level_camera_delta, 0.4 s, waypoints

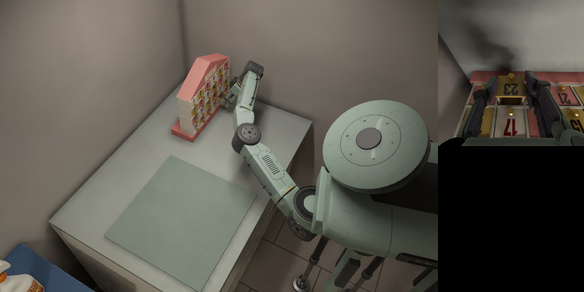R 34 1179 1292, -41 88 24, -49 1 -87, 49. Base. Camera 1255, -1 76 65, 100 1 0

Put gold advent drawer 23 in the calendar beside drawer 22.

R485501508500500501491 B500500500
